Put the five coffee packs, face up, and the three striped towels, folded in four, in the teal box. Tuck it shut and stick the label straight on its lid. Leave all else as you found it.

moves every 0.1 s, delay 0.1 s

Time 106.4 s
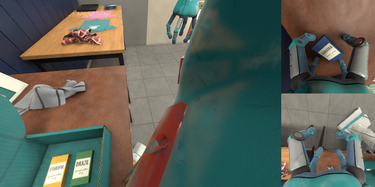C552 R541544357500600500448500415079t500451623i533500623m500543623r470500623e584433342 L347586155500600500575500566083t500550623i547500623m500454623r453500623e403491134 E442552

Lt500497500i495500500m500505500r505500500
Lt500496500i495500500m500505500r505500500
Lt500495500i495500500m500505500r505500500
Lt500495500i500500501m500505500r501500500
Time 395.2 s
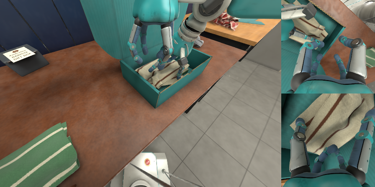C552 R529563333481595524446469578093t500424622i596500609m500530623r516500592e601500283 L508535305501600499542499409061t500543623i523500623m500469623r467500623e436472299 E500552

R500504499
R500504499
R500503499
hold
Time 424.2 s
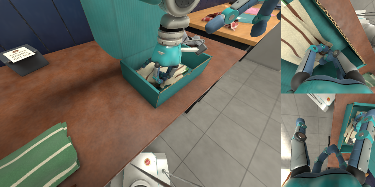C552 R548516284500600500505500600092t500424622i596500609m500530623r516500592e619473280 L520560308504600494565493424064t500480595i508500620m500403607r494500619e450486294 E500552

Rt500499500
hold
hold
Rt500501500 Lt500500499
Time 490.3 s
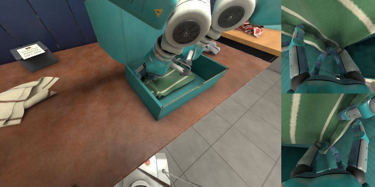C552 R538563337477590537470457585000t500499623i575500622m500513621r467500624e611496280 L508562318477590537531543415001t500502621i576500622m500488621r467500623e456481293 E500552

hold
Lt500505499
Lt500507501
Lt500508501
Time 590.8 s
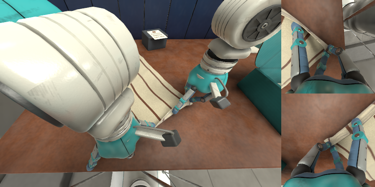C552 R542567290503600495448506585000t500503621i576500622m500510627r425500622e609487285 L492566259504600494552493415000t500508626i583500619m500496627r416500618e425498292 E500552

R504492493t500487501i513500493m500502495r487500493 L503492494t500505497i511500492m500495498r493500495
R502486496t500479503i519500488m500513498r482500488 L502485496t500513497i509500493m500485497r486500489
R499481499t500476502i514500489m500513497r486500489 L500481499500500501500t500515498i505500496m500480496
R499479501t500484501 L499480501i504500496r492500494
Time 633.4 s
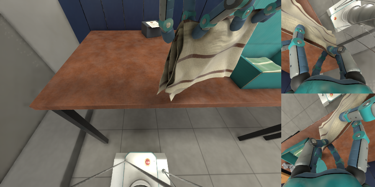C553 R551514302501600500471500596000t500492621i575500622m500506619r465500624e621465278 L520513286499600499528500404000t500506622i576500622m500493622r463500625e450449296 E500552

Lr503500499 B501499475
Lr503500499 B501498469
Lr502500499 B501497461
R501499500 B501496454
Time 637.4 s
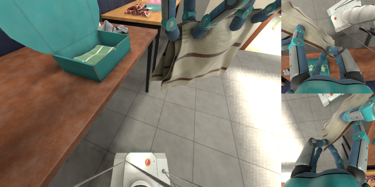C552 R552514303500600500471500596000t500492621i575500622m500506619r467500624e618465286 L520513286499600500529500404000t500506622i576500622m500493622r467500623e447449297 E500552

R499499500 B549464605
L499499500 B550468606
B550471605
R499498499 B549475600
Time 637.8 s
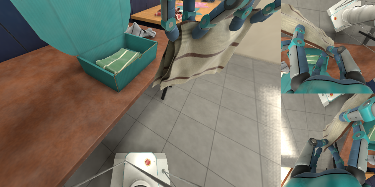C552 R551514303500600500471500596000t500492621i575500622m500506619r467500624e618465286 L520513286499600500529500404000t500506622i576500622m500493622r467500623e447449297 E500552

B546479595
B543482589
B538485581
B533488572
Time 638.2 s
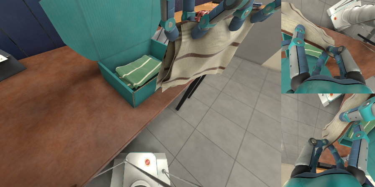C552 R551514302500600500471500596000t500492621i575500622m500506619r467500624e619465284 L520513286500600500529500404000t500506622i576500622m500493622r467500623e448449297 E500552

B527490563
B520492552
B512493540
R500498497
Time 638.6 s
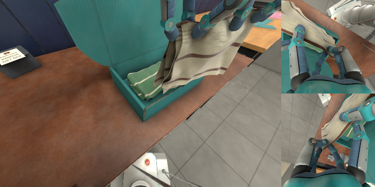C552 R551514302500600500471500596000t500492621i575500622m500506619r467500624e619465281 L520513286499600500529500404000t500506622i576500622m500493622r467500623e448449295 E500552

hold
hold
R501499499
hold
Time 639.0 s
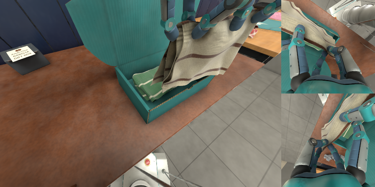C552 R551514302500600500471500596000t500492621i575500622m500506619r467500624e620465280 L520513286499600500529500404000t500506622i576500622m500493622r467500623e449449296 E500552

hold
hold
B500500500
hold
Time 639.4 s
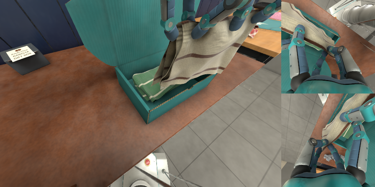C552 R551514302500600500471500596000t500492621i575500622m500506619r467500624e620465280 L520513286499600500529500404000t500506622i576500622m500493622r467500623e449449296 E500552

hold
hold
hold
hold
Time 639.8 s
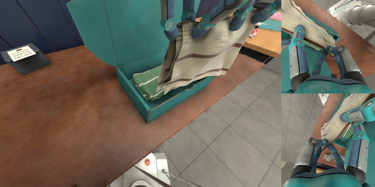C552 R551514302500600500471500596000t500492621i575500622m500506619r467500624e620465280 L520513286499600500529500404000t500506622i576500622m500493622r467500623e449449296 E500552

hold
hold
R501499499
hold
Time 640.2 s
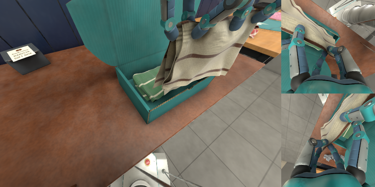C552 R551514302500600500471500596000t500492621i575500622m500506619r467500624e620465280 L520513286499600500529500404000t500506622i576500622m500493622r467500623e449449296 E500552

hold
hold
hold
hold
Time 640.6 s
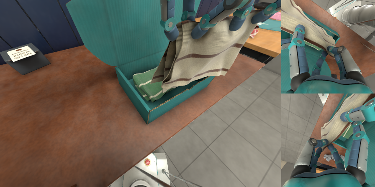C552 R552514302500600500471500596000t500492621i575500622m500506619r467500624e620465280 L520513286499600500529500404000t500506622i576500622m500493622r467500623e449449296 E500552

hold
hold
R499498499
hold
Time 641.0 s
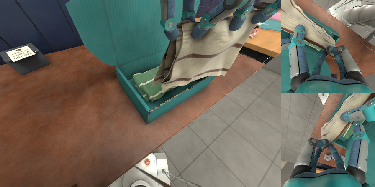C552 R552514302500600500471500596000t500492621i575500622m500506619r467500624e620465280 L520513286499600500529500404000t500506622i576500622m500493622r467500623e449449296 E500552

hold
hold
hold
hold
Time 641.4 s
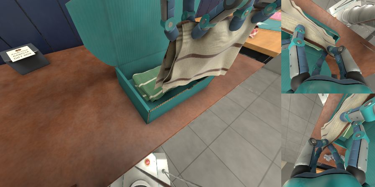C552 R552514302500600500471500596000t500492621i575500622m500506619r467500624e620465280 L520513286499600500529500404000t500506622i576500622m500493622r467500623e449449296 E500552

hold
hold
hold
hold
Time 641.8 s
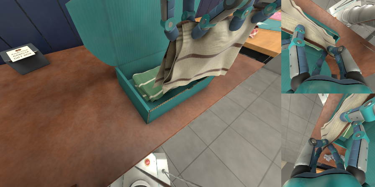C552 R551514302500600500471500596000t500492621i575500622m500506619r467500624e620465280 L520513286499600500529500404000t500506622i576500622m500493622r467500623e449449296 E500552

hold
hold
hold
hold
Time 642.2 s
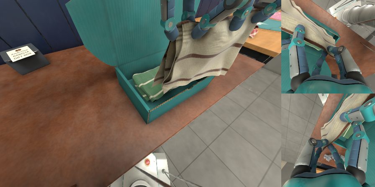C552 R551514302500600500471500596000t500492621i575500622m500506619r467500624e620465280 L520513286499600500529500404000t500506622i576500622m500493622r467500623e449449296 E500552

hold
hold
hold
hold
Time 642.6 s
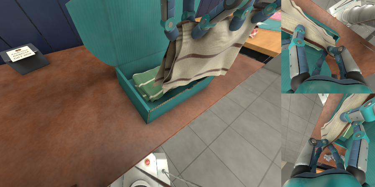C552 R551514302500600500471500596000t500492621i575500622m500506619r467500624e620465280 L520513286499600500529500404000t500506622i576500622m500493622r467500623e449449296 E500552

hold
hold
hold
R501499497499500499500 L501499497499500499500
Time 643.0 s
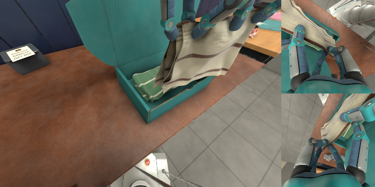C552 R551514302500600500471500596000t500492621i575500622m500506619r467500624e620465280 L520513286499600500529500404000t500506622i576500622m500493622r467500623e449449296 E500552

R502499495497499498500 L503499494497499498500
R504499493495498497500 L505499491495498497500
R505499492494498496500 L506499489494498496500
R506500490492498496500 L508500487492498495500
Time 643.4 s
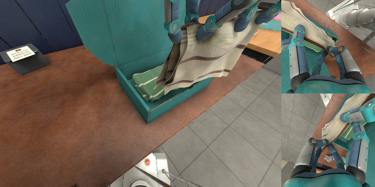C552 R553514300504600495469506595000t500492621i575500622m500506619r467500624e620465281 L522514283503600494531494405000t500506622i576500622m500493622r467500623e449451297 E500552

R507501489491498495500 L509501486491498495500
R507503488491498495500 L509502485491497495500
R507504488491498495500e498495502 L508503485491497495500
R507506488491498494500e496492503 L508505486491498494500
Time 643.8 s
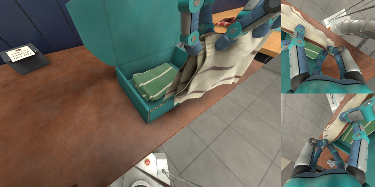C552 R556516295511598482467521592000t500492621i575500622m500506619r467500624e619464281 L526515277511598481533479408000t500506622i576500622m500493622r467500623e448457297 E500552

R507507489492498495500e497499502 L508508486492498494500
R505513492493499496500e498506502 L506514490494498496500
R504520494495500497500 L503520493495499497500
R502521497 L501522497
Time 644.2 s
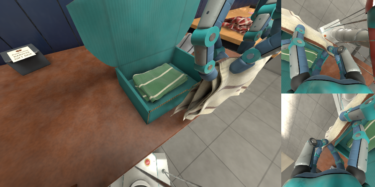C552 R559521291519594471467534588000t500492621i575500622m500505619r467500624e617466282 L529520272518594471534466412000t500506622i576500622m500493622r467500623e447465298 E500552

R500521498499500499500 L500522498499500499500
R500522498 L501522498
R500521500 L500521499
R496516506501500501500 L496516505501500501500
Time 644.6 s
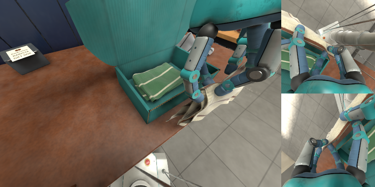C552 R559531290520593469467536587000t500492621i575500622m500505619r467500624e616472283 L529530271520593469533464413000t500506622i576500622m500493622r467500623e447472297 E500552

R492510512503500502500 L492510512503500502500
R489504516505500503500 L489505517505500503500
R488501518506499504500 L488501518506500504500
R488500518507500504500 L487500518506500504500
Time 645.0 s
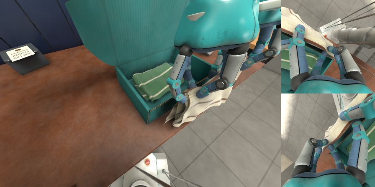C552 R555536296517595474466531589000t500492621i575500622m500505619r467500624e613474284 L525535277517595474534470411000t500506622i576500622m500493622r467500623e445471298 E500552

R488501518507500504500 L487501518506500504500
R487501518507500504500 L488502518507500504500
R488501518507500505500 L488502518507500505500
R488503518508500505500 L488503518508500505500
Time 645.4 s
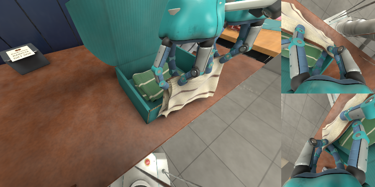C552 R550537305511598483465519592000t500492621i575500622m500506619r467500624e611475286 L520536286511598483536481409000t500506622i576500622m500493622r467500623e443468298 E500552

R488505517509500505500 L488505517509500505500
R489506517509500506500e498510499 L488506516509500506500
R490507516509499506500 L489507515509500506500
R490507514509499506500 L491508514509500506500
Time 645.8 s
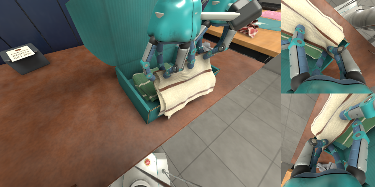C552 R545540313502600496464505593000t500492621i575500622m500506619r467500624e610479286 L514539294502600496537496407000t500506622i576500622m500492622r467500623e444465298 E500552

R490507513509500506500 L491508513509500506500
R492507511508500505500 L492506511508500505500
R494506509507500504500 L494505509507500504500
R496504506505500504500 L496504506505500503500
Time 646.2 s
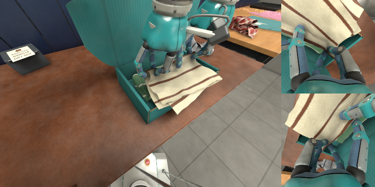C552 R541544319495600508463490593001t500492621i575500622m500506619r467500624e610482285 L510543300494599509537510408000t500506622i576500622m500492622r467500623e446464298 E500552

R497502504504500503500 L497503504504500502500
hold
hold
R500499499
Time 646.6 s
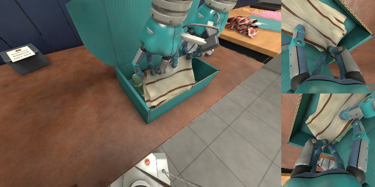C552 R539545321492599513464485592001t500492621i575500622m500506619r467500624e610483285 L509544302492599513536515408000t500506622i576500622m500492622r467500623e447464298 E500552

hold
hold
hold
hold
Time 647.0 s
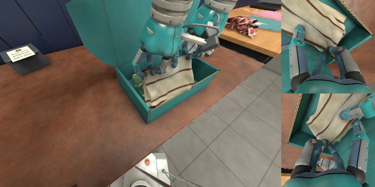C552 R540545321492599513464485592001t500492621i575500622m500506619r467500624e610483285 L509544302492599513536515408000t500506622i576500622m500492622r467500623e447464298 E500552

hold
hold
hold
L499499500500500501500
R499500501501500501500 L498500501501500501500
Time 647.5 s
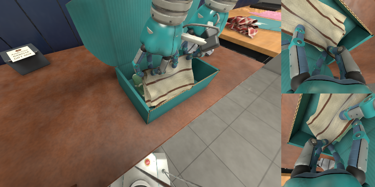C552 R540545321492599513464485592001t500492621i575500622m500506619r467500624e610483285 L509544302492599513536515408000t500506622i576500622m500492622r467500623e447464298 E500552

R498502503503500501500 L498502502502500502500
R496504504504500502500 L497504504504500502500
R495505505504500503500 L496505506505500503500
R495506507505500504500 L495506507505500503500
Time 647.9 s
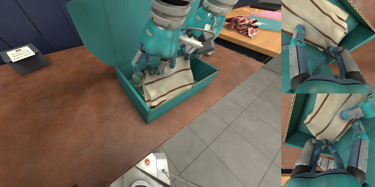C552 R538547323489598517465480591001t500492621i575500622m500506619r467500624e610485284 L508546304489598517536520409000t500506622i576500622m500492622r467500623e448464298 E500552

R494507509506500504500 L494508508506500504500
R494508509506500504500 L494509508506500504500
R494508508506500503500 L494508509505500503500
R494508508506500503500 L494508508505500503500
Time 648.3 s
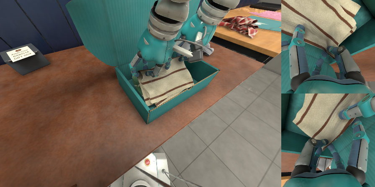C552 R536551327484595525466470589001t500492620i575500622m500506619r467500624e609489283 L505550308483595525534530411000t500506622i576500622m500492622r467500623e450466297 E500552

R494508509505500503500 L494508508505500503500
R494508509505500503500 L494508508505500503500
R494507508505500503500 L494508508505500503500
R495507507504500503500m500486491 L494507507504500503500
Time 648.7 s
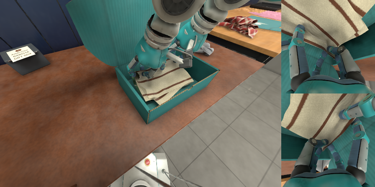C552 R533555332480592533468462587001t500492620i575500622m500506619r467500624e608493283 L503554312479592532533538413000t500506622i576500622m500492622r467500623e452468296 E500552

R496506506503500502500 L495506506503500502500
R496504504503500502500 L497504505503501502500
R497502503 L498502503
L499501501501500500500
